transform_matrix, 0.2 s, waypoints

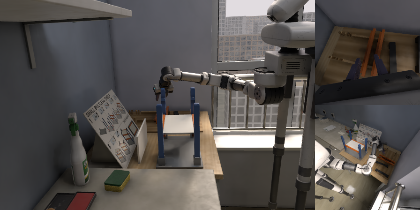R 771 -354 160, 26 -57 -78, -91 -42 0, 38. Base. Camera 596 1189 579, 12 -95 -28, -99 -11 -5
matrix: 0.326 -0.909 0.260 0.771 -0.706 -0.417 -0.572 -0.354 0.629 0.003 -0.778 0.160; gripper: 0.038
base: 0.000 0.000 0.000

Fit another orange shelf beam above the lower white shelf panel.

matrix: 0.091 -0.992 0.083 0.793 -0.804 -0.123 -0.582 -0.378 0.588 -0.014 -0.809 0.139
